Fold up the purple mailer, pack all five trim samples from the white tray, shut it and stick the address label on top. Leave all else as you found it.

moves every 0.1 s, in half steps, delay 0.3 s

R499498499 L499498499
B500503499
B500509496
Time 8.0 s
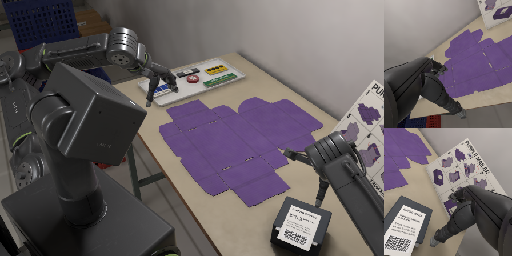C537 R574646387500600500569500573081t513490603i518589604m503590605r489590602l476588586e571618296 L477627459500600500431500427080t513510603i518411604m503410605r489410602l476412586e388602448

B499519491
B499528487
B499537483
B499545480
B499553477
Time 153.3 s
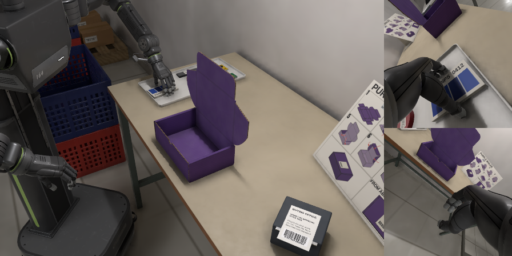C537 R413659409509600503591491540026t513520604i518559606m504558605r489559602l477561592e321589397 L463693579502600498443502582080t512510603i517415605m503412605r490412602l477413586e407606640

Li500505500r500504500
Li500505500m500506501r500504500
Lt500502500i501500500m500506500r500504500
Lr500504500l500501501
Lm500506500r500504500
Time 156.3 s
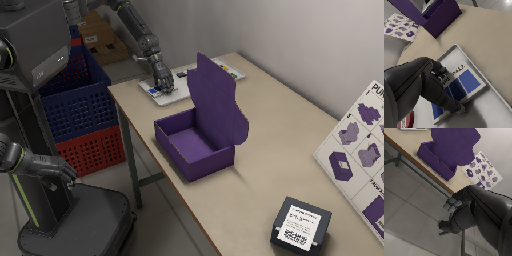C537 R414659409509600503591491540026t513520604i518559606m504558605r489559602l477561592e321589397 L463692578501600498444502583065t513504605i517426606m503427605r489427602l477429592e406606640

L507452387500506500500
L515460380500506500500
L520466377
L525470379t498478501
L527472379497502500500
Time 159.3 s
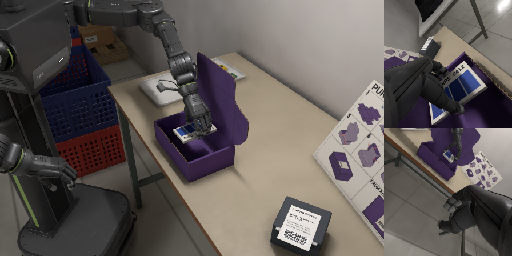C537 R413659408509600503591491540026t513520604i518559606m504558605r489559602l477561592e321590397 L499667472501600498452502588065t512504604i518427606m503427605r489427602l477430592e462606562

hold
L500534503
L500570503e496534482
L500598503
L499600501
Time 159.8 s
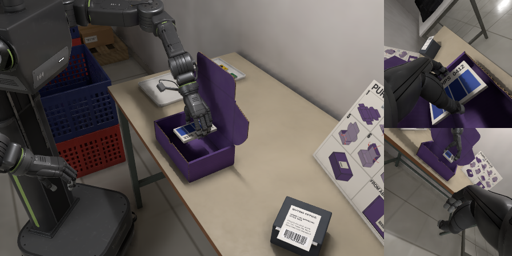C537 R413659409509600503591491540026t513520604i518559606m504558605r489559602l477561592e321590397 L499668472501600498452502588065t513504604i518427606m503427605r489427602l477430592e462607562

L497590503
L496572501
L496552501
L497536503
L497520503
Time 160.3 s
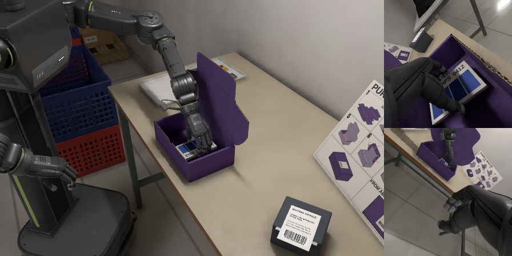C537 R413659409509600503591491540026t513520604i518559606m504558605r489559602l477561592e321589397 L499688472500600498452502588065t513504604i518427606m503427605r489427602l477430592e460618558

L499508501
hold
Lt498479501
hold
Lt499484502i500507500m500507500r500503500
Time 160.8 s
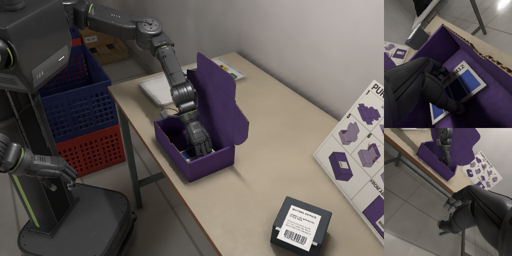C537 R413659409509600503591491540026t513520604i518559606m504558605r489559602l477561592e321589397 L499693472501600498452502588065t513504604i518427606m503427605r489427602l477430592e459621557

Lt500495501i500502500m500502500r500501500
Lt501500500i500499500m500499500r500499500
Lt500501500i500498500m500498500r500498500l500498500
Lt500501500i500498500m500497500r500497500l500497500
Lt500501500i500497500m500497500r500497500l500496500
Lt500504499i500492500m500492500r500493500l500496500
Li500490500m500486500r500491500l500492498
Lt500504499i500491499m500485500r500491500l500490496
Lt500503499i500495499m500487499
Lt500501500i500499500m500492499l500494497
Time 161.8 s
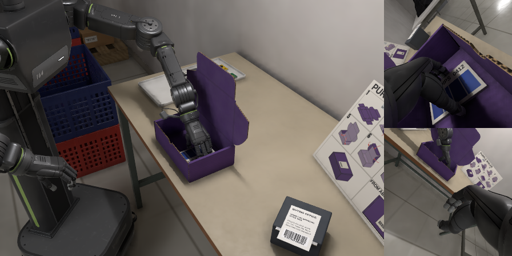C537 R413659409509600503591491540026t513520604i518559606m504558605r489559602l477561592e321589397 L499693472501600498452502588075t513509604i518420606m503422605r489421603l477424591e459621557

Lt500499500m500497499
Lm500504501
Lt500497501
L499496504t500492502i500502500
L499494504t500485504i500506502m500505501
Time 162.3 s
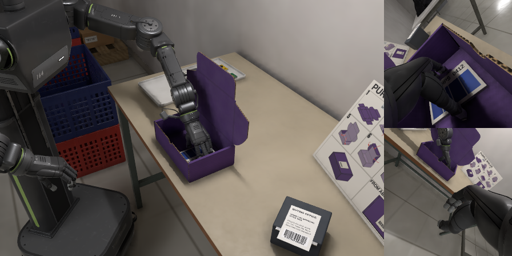C537 R413659408509600503591491540026t513520604i518559606m504558605r489559602l477561592e321589397 L499693472501600498452502588080t513512603i518414605m503407604r489414603l477414587e459621557

L500484503t500481503i500508502m500506501
L499446501t500503499i500497499m500501500e510464510
L497402503t500509498e515438521
L489374508501500496500t500512497i500495498
L480368519504498493500t500505499i500498500
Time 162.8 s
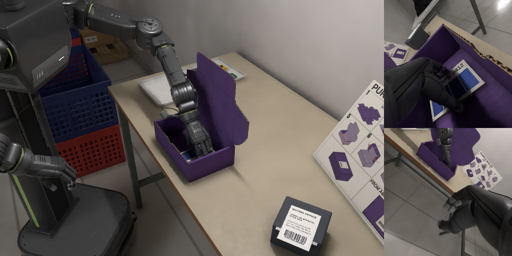C537 R413659409509600503591491540026t513520604i518559606m504558605r489559602l477561592e321589397 L499692473501600498452502588069t513498606i518418606m503415606r489414603l477414587e459619557

L465374539506498492500t500501500
L452384557506498492500
L447394574504498493500t500499500e494428586
L446402585503498494500e486432595
L450410595503500497500
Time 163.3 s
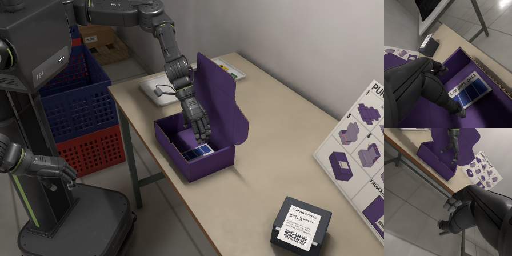C537 R413659408509600503591491540026t513520604i518559606m504558605r489559602l477561592e321589397 L495666476505600500451503587080t513509604i518413605m503413605r489414603l477414587e462602569

L456416604503500497500
L463422614504500499500
L471430620504500499500
L480440626504500499500e443478614
L489448630e435488611
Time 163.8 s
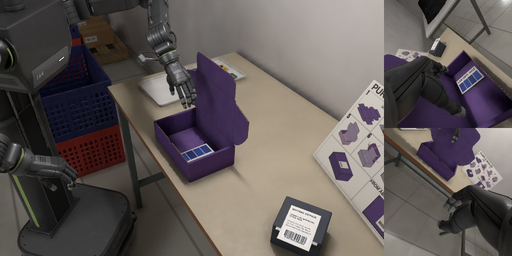C537 R413659409509600503591491540026t513520604i518559606m504558605r489559602l477561592e321589397 L485646495510599502450504587080t513508604i518414605m503413605r489414603l477414587e457590591

L502460634501498499500e426500611
L511472637501498499500
L522484638
L530494635503500500500
L540506634504500499500
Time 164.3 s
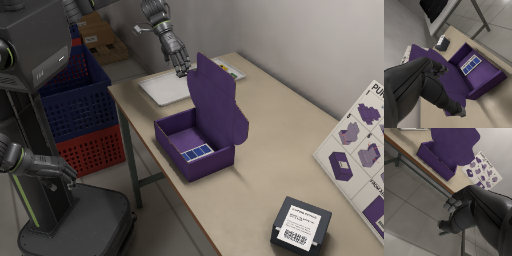C537 R413659409509600503591491540026t513520604i518559606m504558605r489559602l477561592e321589397 L483634523512599503450504586080t513508604i518414605m503413605r489414603l477414587e442589616

L546514631
L553524627503500497500
L559532621
L563542617503498497500
L566548611
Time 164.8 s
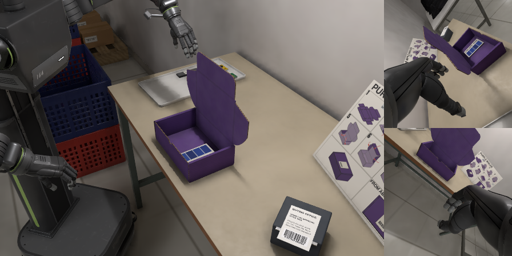C537 R413659409509600503591491540026t513520604i518559606m504558605r489559602l477561592e321589397 L491634552513599504450503587080t513508604i518414605m503413605r489414603l477414587e428595630

L569556606501498496500
L569560600503498494500e509506492
L572568594
L572574589503498494500
L572582580504498493500
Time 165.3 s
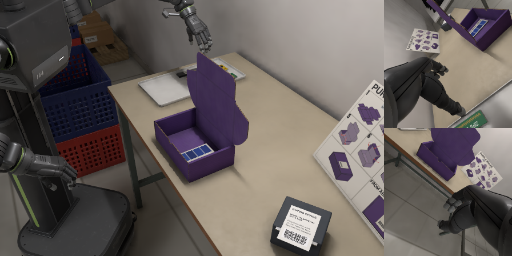C537 R414659409509600503591491540026t513520604i518559606m504558605r489559602l477561592e321589397 L506644576515599505450503586080t513508604i518414605m503413605r489414603l477414587e425599631

L568590573506498492500
L558602560504498490500
L547606546504498490500
L528578529506498492500
L513542513
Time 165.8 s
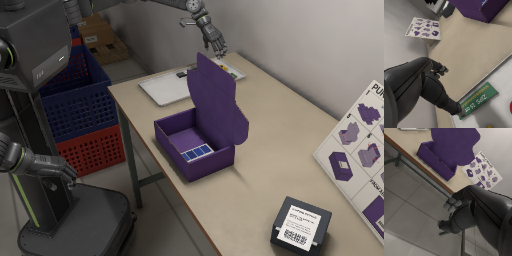C537 R414659409509600503591491540026t513520604i518559606m504558605r489559602l477561592e321589397 L522662595518598507449503586080t513508604i518414605m503413605r489414603l477414587e434604625

hold
hold
hold
hold
hold
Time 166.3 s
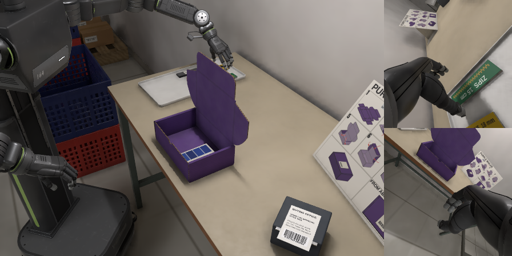C537 R414659409509600503591491540026t513520604i518559606m504558605r489559602l477561592e321589397 L527674600522597510448503586080t513508604i518414605m503413605r489414603l477414587e437608622

L499498499
L497496497
hold
hold
L499498499
hold
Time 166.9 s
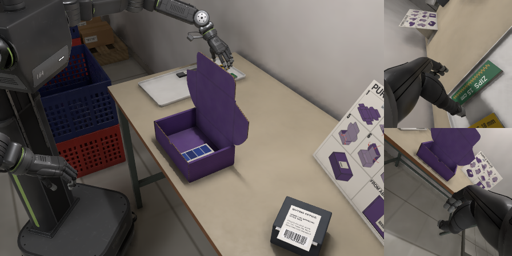C537 R414659409509600503591491540026t513520604i518559606m504558605r489559602l477561592e321589397 L527674599522597510448503586080t513508604i518414605m503413605r489414603l477414587e437608622

hold
L497510500t500491501i500506500m500505500r500504499l500504502
L499520499t500486501i500511500m500511500r500510500l500509504
L499528499t500486501i500512500m500512500r500511500l500509504e507508490
L499530499t500490500i500511500m500512500r500512500l500507503e511510489
L499530499499498499500t500497500i500502500m500501500r500506500l500506502e510508490
L499530499t500490499i500506500m500503500r500505500l500506501e510514490
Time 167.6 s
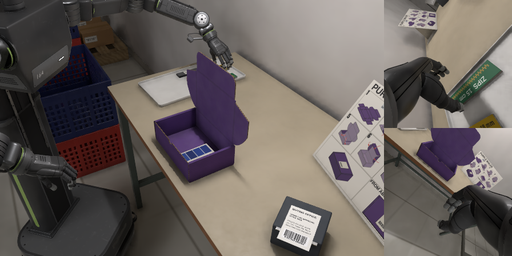C537 R413659409509600503591491540026t513520604i518559606m504558605r489559602l477561592e321589397 L527677599522597510448503586061t513496605i518424605m503422605r489422602l477421590e438609621

L499526499t500498500i500502500m500503500e506516492
L499524499t500493500i500504500m500504500
L499524499t500503500i500500499m500503500
L499524499i500499500
L499526499i500499500
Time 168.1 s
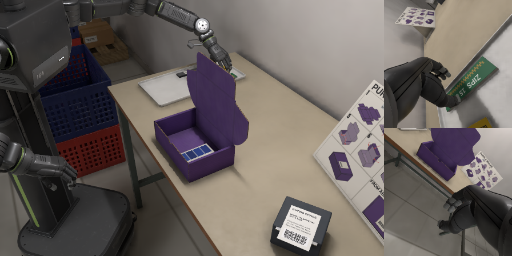C537 R414659409509600503591491540026t513520604i518559606m504558605r489559602l477561592e321589397 L527684598523597509448504585046t513488605i518431605m503429605r489430602l477429592e439612619

L497530500
L499528499
L499524501
L499516501
L496510504
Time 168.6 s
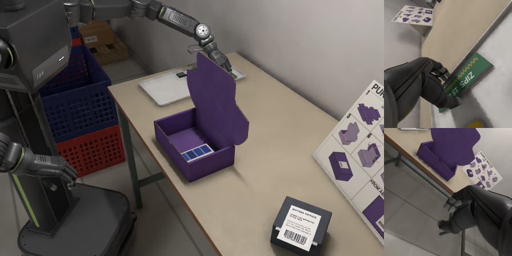C537 R414659409509600503591491540026t513520604i518559606m504558605r489559602l477561592e321589397 L527690598523597509448504585048t513491604i518430605m503430605r489430602l477429592e441616617

L494506506
L494506506
L494506506
hold
hold
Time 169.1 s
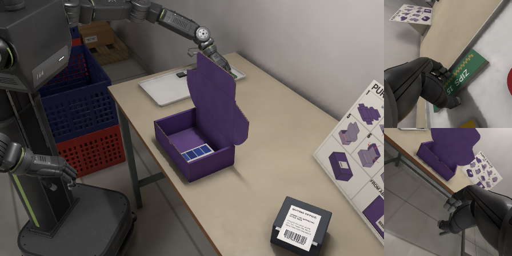C537 R413659409509600503591491540026t513520604i518559606m504558605r489559602l477561592e321589397 L527692599523597509448504585046t512490604i518431605m503431605r489430602l477429592e441617617

hold
Lt502503501
Lt502497500i500504500m500504500r500504500l500503500
L499502504t501496500i500505500m500505500r500505500l500504500
Lt501496500i500505500m500505500r500505500l500504500
L499500501t501496500i500505500m500505500r500505500l500504500
Lt501496500i500505500m500505500r500505500l500504500
Lt501501500i500501500m500505500r500506500l500504500
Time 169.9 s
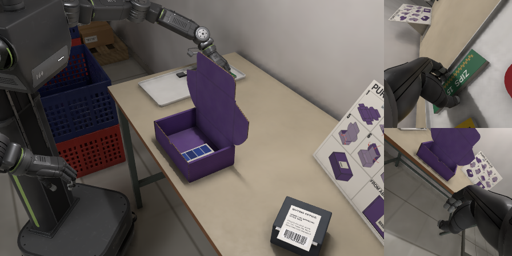C537 R413659409509600503591491540026t513520604i518559606m504558605r489559602l477561592e321589397 L526692599522597510448503585040t512487604i518434605m503434605r489434602l477432592e441617617

L497490500500498500500t501494499i500502499m500501499l500505500
L492456494500492500500t501485498i500506499m500502499
L480420486500482500500t502479496i500509498m500503498
L454406464500474500500t501480496i499510498m500505499
L429412444500470500500t501481496i499512498r500503499
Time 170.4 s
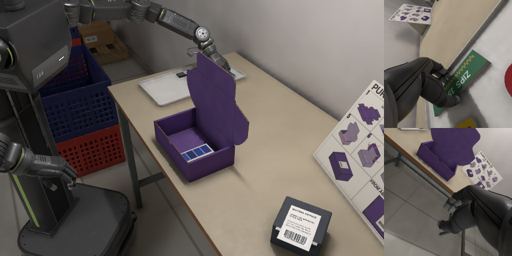C537 R414659409509600503591491540026t513520604i518559606m504558605r489559602l477561592e321589397 L526692599522597510447503585037t513487604i518437605m503437605r489441602l477438592e440616618

L412426424499470501500m500506499r500504499
L408436414497472500500m500506498
L409442409497474500500
L411446408499476499500
L415446404499478499500
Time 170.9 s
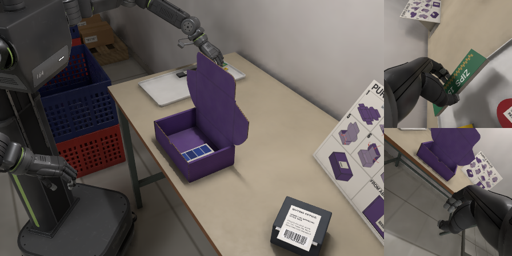C537 R413659409509600503591491540026t513520604i518559606m504558605r489559602l477561592e321589397 L514674589520597515432503573035t513484604i517437605m503437605r489442602l477440592e428602630

L418452401500478500500
L422454397500478500500t499481495i500511498r501502499
L424458393500480500500
L428462389499480501500
L434466386500480503500e582478435
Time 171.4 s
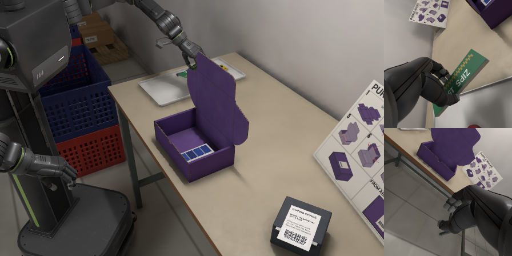C537 R413659409509600503591491540026t513520604i518559606m504558605r489559602l477561592e321589397 L496663568518597517420504560034t513485604i517437605m503437605r489442602l477440592e425601632

L442468380501478501500e599474410
L450470376501478501500e605456384
L458474371500478500500e603438359
L470480368500480500500e590420337
L484486368500478500500e571416323
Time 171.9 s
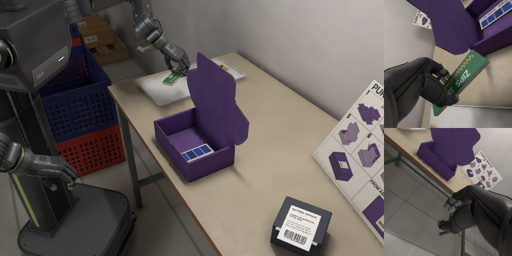C537 R413659409509600503591491540026t513520604i518559606m504558605r489559602l477561592e321589397 L481655543514597520411503546034t512484604i517437605m503437605r490441602l477440592e443596616

L498492368500478500500e547416315
L515498369500478500500e523426314
L529506372499478499500e506446322
L546514378499478499500e500484342
L561522385499478499500e499522364
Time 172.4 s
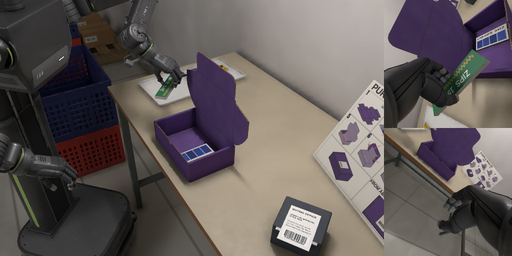C537 R413659409508600503591491540026t513520604i518559606m504558605r489559602l477561592e321589397 L477652514510597522405503531034t512484604i517437605m503437605r490441602l477440592e458579578

L575532397499480499500e500554380
L583544408497480500500e497572391
L585558424497478497500e492584399
L577562442497480497500e489592414
L549546467497486497500e491570448
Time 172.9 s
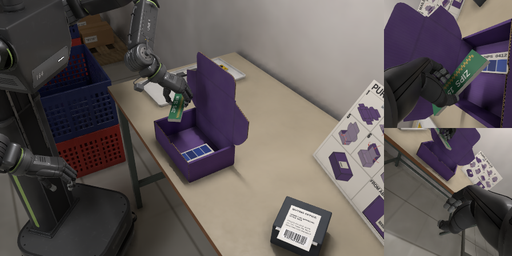C537 R413659408509600503591491540026t513520604i518559606m504558605r489559602l477561592e321589397 L489657488506597525401503514034t512484604i517437605m503437605r490441602l477440592e457583548

L523524489
hold
Lt500485497i500509498m501504499r499502499
Lt500488498i500508499
hold
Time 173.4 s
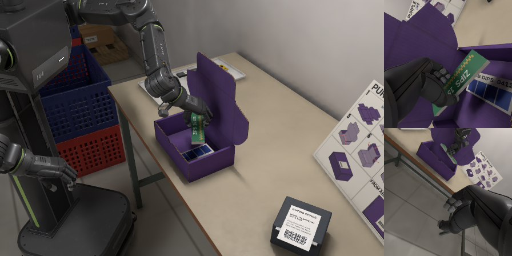C537 R414659408509600503591491540026t513520604i518559606m504558605r489559602l477561592e321589397 L501666478503597524400503502034t512484604i517437605m503437605r490441602l477440592e456595537

Lt500487498
L500500506i500507499m500503500r500501500
hold
hold
L499500504
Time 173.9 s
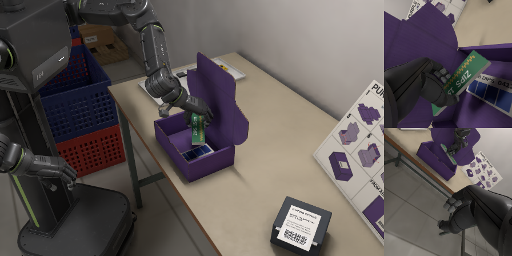C537 R413659408509600503591491540026t513520604i518559606m504558605r489559602l477561592e321589397 L501666478504597524400504502035t512485604i518437605m504437605r489441602l477440592e456595537

hold
hold
L500542503
Re501500499 L499584501e499582493
L499610501e494610494
L497606503t502485497i500509498m500505498r501502500e490610496
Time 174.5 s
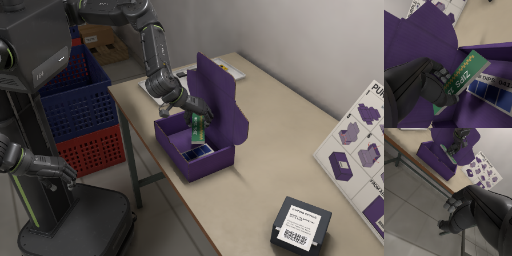C537 R413659408509600503591491540026t513520604i518559606m504558605r489559602l477561592e321589397 L502667479504597524400504502035t511485604i518437606m504436606r489441602l477440592e456596537

L499582504t503483496i500510498m500506498r501502500e487588496
L497558503t503481495i499511497e486566497
L497530503r500502500e492540497
Lt501484497i499510498r500501500
Lt501487498i500509499m500505499r500499500
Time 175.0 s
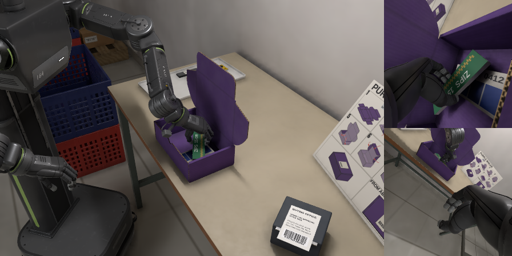C537 R414659409509600503591491540026t513520604i518559606m504558605r489559602l477561592e321589397 L502687479504597524400503502035t512484604i518437605m504437605r490443602l477440592e454616536

hold
Lt501484497i500510498
Lt501487498i500508499m500504499r500500501
Lt500496500i500503500m500502500r500500501
Lt500501500i500499500m500499500r500499500l500499500
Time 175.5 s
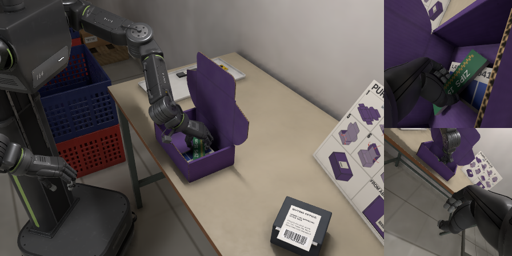C537 R413659409509600503591491540026t513520604i518559606m504558605r489559602l477561592e321589397 L502690479504597524400504502035t512484604i518437605m503436605r490443601l477440592e454618536

Lt500501500i500499500r500498500l500498500
Lt500502500i500498500m500498500r500497500l500497500
Lt500502500i500498500m500497500r500496500l500497500
Lt500507500i500494500m500494500r500491500l500493500
Lt501513500i500490500m500490500r500482500l500489500
Lt501516500i499485500m500486500r500479501l500486498
Lt501511500i499485499r500482500l500489498
Lr500492500
Lt500501500i500499500l500496499
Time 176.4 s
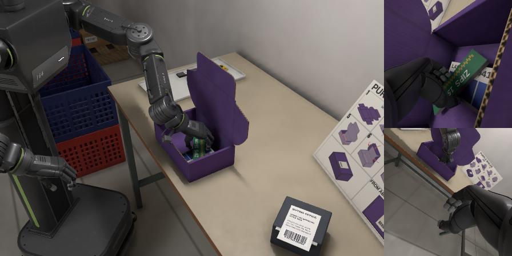C537 R413659409509600503591491540026t513520604i518559606m504558605r489559602l477561592e321589397 L502690479504597524400504502054t512495605i518428606m503427606r490430602l477429592e454618536

Ll500497499
hold
hold
L499494501i500501500
L499482501
